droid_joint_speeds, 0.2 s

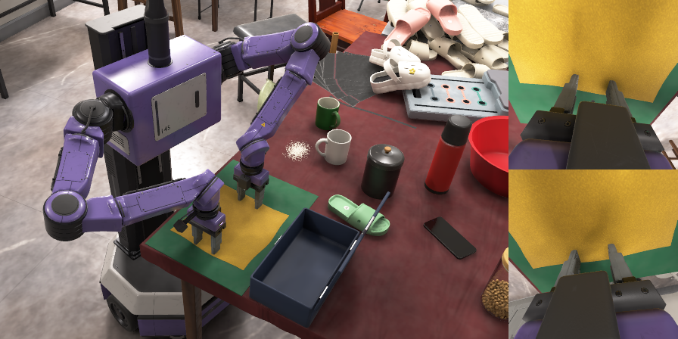R joints 75 52 90 125 -72 -104 7, 389 -146 17, 0 0 -100, 99 16 0, 51. L joints 121 21 48 125 -64 -59 25, 352 67 17, 0 0 -100, -99 -17 0, 51. Torso joints 593. Base. Camera 1109 -799 1114, -50 58 -65, 73 68 4

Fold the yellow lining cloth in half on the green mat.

[-0.02, -0.01, -0.01, -0.01, -0.03, 0.02, -0.01, 0.46, -0.02, -0.01, -0.01, -0.01, -0.02, 0.02, 0.00, 0.46, -0.001, 0.000, 0.000, 0.00]
